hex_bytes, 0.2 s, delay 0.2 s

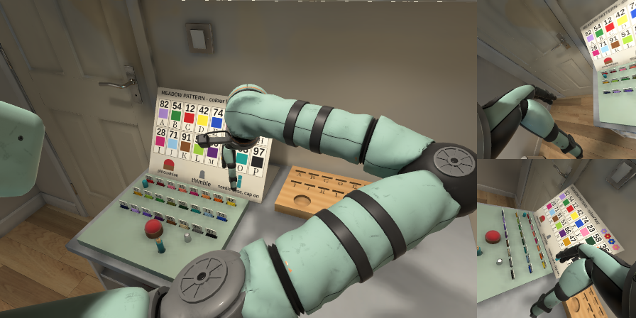R -41 414 508, -9 98 -17, -18 15 97, 81, tips 13 -10 103, 20 89 104, 6 90 105. L -454 294 443, -1 100 0, 36 0 -93, 81, tips 13 10 103, 18 -89 104, 3 -90 105. Base. Camera 639, -3 59 81, 100 5 0

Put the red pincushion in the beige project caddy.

A8D8728757747827FB0008008008008008008008008008007FB7FF800800800800000800800800800800800800800800800800800
